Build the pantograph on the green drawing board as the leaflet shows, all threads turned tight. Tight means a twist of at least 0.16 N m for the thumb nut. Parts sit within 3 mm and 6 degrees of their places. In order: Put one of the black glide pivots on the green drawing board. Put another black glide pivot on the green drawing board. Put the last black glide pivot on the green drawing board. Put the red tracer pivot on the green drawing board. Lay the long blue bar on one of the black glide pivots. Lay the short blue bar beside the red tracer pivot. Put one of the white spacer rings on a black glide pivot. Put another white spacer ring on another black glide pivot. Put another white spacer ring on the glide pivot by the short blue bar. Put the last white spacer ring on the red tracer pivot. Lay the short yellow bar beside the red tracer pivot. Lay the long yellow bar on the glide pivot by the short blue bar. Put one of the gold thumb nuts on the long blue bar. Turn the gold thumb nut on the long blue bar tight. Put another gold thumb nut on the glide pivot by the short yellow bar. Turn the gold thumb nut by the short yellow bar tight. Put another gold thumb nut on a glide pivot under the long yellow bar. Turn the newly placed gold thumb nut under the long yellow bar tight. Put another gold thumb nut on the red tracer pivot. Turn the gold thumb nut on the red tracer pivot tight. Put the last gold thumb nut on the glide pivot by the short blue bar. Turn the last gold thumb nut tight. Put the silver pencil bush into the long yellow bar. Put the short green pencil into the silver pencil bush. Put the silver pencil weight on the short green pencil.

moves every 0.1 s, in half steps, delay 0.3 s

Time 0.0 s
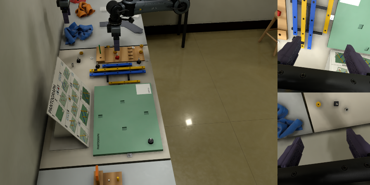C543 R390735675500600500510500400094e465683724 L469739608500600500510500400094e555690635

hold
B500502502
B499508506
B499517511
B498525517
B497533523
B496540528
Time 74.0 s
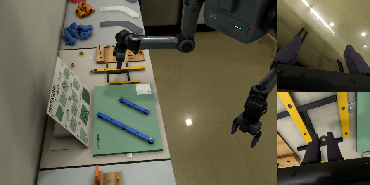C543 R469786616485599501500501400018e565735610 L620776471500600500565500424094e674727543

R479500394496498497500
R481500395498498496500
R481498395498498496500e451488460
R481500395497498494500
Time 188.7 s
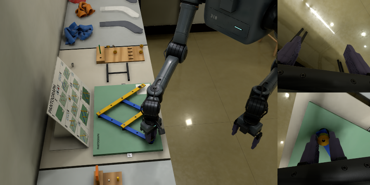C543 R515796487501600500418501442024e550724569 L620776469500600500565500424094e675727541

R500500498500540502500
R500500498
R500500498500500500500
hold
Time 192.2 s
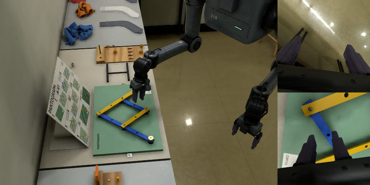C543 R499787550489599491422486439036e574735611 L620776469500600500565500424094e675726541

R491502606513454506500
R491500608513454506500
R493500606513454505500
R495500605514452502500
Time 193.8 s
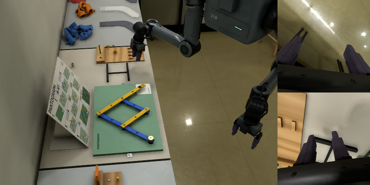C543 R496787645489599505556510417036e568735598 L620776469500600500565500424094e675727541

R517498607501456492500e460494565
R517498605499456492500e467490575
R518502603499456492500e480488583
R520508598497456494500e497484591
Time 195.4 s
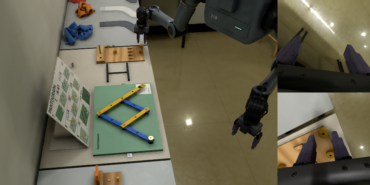C543 R505793699500600500599500484036e556729636 L621776469500600500565500424094e675727541

R498516500
hold
R500500500
hold
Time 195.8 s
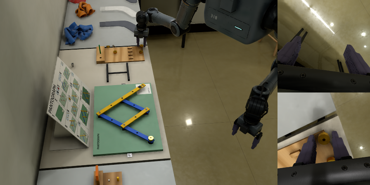C543 R504801699500600500599500484036e560728641 L621776469500600500565500424094e675727541

R500500500500500500464
R500500500
hold
hold
hold
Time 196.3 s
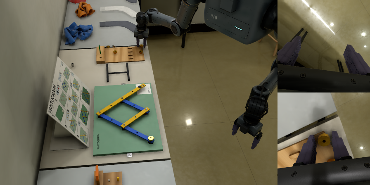C543 R504802699500600500599500484036e561728641 L620776469500600500565500424094e675727541

hold
R500494500
R500472500
R495448495500498502500
R487432473500486500500e443512442
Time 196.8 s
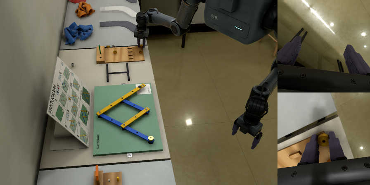C543 R504802699500600500599500484025e561728641 L620776469500600500565500424094e675727541

R480430448500474498500e425514410
R471448423500464498500e440512401
R466468405498454498500e467508407
R466484399500450498500e490506419
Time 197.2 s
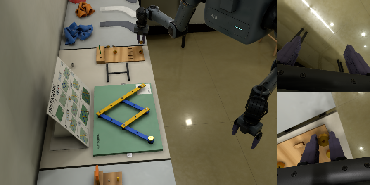C543 R503792697499600501599501489025e554730634 L621776470500600500565500424094e675727541

R463494398500448500500e501504429
R465500395498448500500e510504436
R467500395498448500500e513502442
R469500397500448500500e518502449
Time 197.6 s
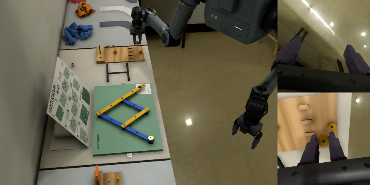C543 R496783677500600500598500522025e546732613 L620776469500600500565500424094e675726541

R471500397500448500500e521502455
R473502396498448500500e523502461
R473502394498448500500e524502467
R475500396500448500500e521500471
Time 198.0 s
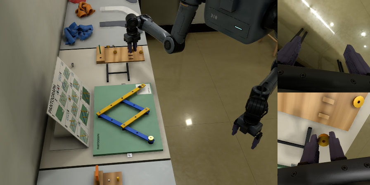C543 R489783654500600500581500559025e549733600 L620776469500600500565500424094e675726541

R479500396500446500500e522500479
R481500395498446500500e518498482
R483500393498446500500e514498486
R483500393498446500500e511500491
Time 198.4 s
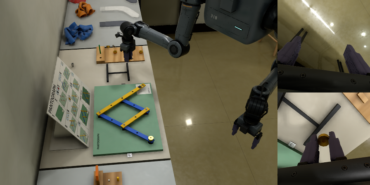C543 R483783630500600500551500586025e555733593 L621776469500600500565500424094e675727541

R485500393500446500500
R489500393500446500500e502500496
R491500392498448500500e497498494
R493500394498446500500
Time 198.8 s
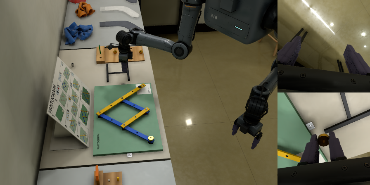C543 R479783606500600500510500599025e558733590 L620776469500600500565500424094e675726541

R493500394498446500500
R495500392498446500500e481496494
R497500392500446500500e477496495
R501500393500446500500e468492488
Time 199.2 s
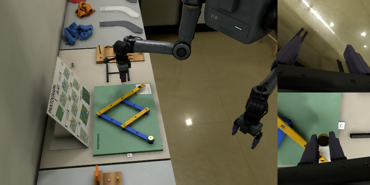C543 R477783582500600500469500595025e558733589 L621776469500600500565500424094e675726541

R501498393498446500500
R503498393498446500500
R507500392500444500500
R509500392500444500500
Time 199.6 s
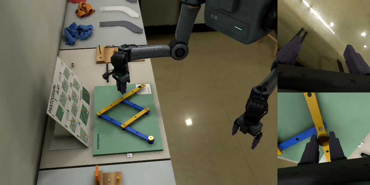C543 R477783558500600500432500573025e552731587 L621776469500600500565500424094e675727541

R511498392498446498500
R512498396498448498500
R512498400498450500500
R512498420498460500500
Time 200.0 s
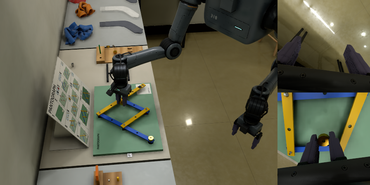C543 R478783534500600501407499538025e540727583 L621776469500600500565500424094e675727541

R509498444498472500500
R507500471498484498500
R501500490
hold
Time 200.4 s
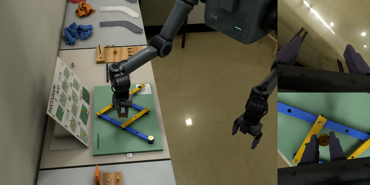C543 R481783513500600501400500502025e528719576 L620776469500600500565500424094e675727541

hold
hold
R500518500
R500536500e479492513
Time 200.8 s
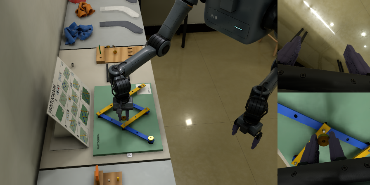C543 R482783509501600500400500495025e526717575 L620776469500600500565500424094e675727541

R498536500500500502500e477490511
R498526500e485492508
R500520500e490494503
R500514500e492496501
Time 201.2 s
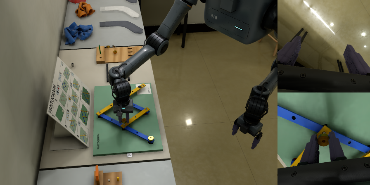C543 R482788509500600500400500495025e524716576 L621776469500600500565500424094e675727541

hold
R498502500
hold
hold
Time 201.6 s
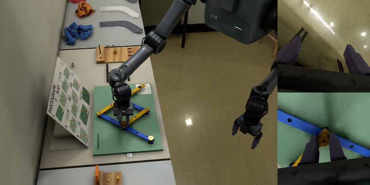C543 R482792509500600500400500495025e521714577 L621776469500600500565500424094e675727541

R500502500500546500500e504504502
R498502500500592500500
R498502500500606502500
R498502500500610502500
R498502500500610502500
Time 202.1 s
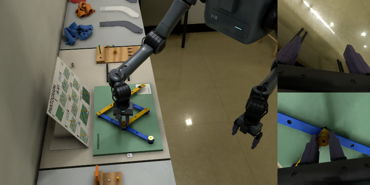C543 R482792509501600500400501509025e521714577 L621776469500600500565500424094e675727541

R498502502500610502500
R498502502500610500500
R498502502500608500500e539520503
R498502502500608502500
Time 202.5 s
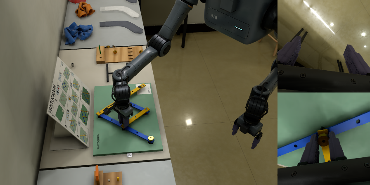C543 R482792509500600500439500579025e528719577 L621776469500600500565500424094e675727541

R500502502500610502500
R500502502500610500500
R500502502500610500500
R500502502500610500500
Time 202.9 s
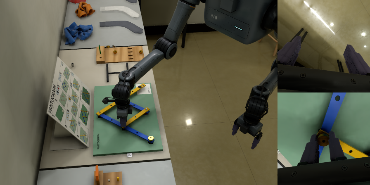C543 R482792509500600500518500598025e536723578 L621776469500600500565500424094e675727541

R500502502500608500500
R500502500500608500500
R500502500500608500500
R500502500500608500500
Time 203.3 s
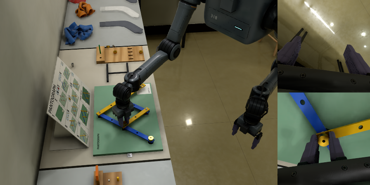C543 R482792509500600500585500552025e541725577 L621776469500600500565500424094e675727541

R500502500500610500500
R500502500500608500500
R500502500500608500500e506486467
R500502500500608500500
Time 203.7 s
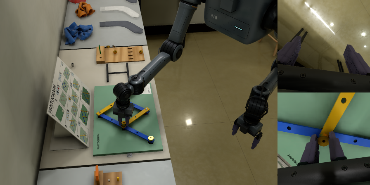C543 R482792509500600500596500472025e543724574 L621776469500600500565500424094e675727541

R500502498500608502500
R500502500500608502500
R500502500500610500500
R498502500500608500500
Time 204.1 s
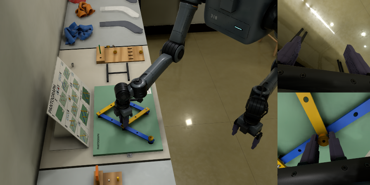C543 R482792509500600500544500410025e544721568 L621776469500600500565500424094e675727541

R498502500500606500500
R500502500500608500500e502476469
R500502500500608500500e502486484
R500502500500606500500e501494494
